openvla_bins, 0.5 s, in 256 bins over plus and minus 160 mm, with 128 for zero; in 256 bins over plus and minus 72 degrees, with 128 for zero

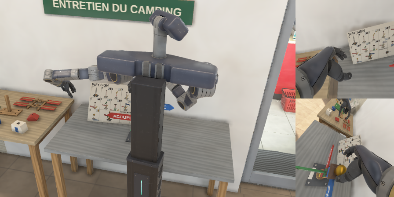R -76 -42 1827, -3 88 48, -90 -23 38, 80, tips 16 -5 124, 23 91 126, 7 91 125, -10 41 66, -22 40 59. L -519 -35 1902, 39 80 46, 4 48 -87, 56, tips 15 -12 125, 24 -82 125, 6 -83 125, -10 -40 66, -21 -40 59. Base. Camera 1938, 3 -88 -48

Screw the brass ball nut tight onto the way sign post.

119 130 124 128 128 128 171 128 135 128 128 128 128 128 128 128 128 128 128 129 127 129 128 128 128 128 128 128 149 128 128 128 128 128 128 128 128 128 128 128 128 128 128 128 128 128 128
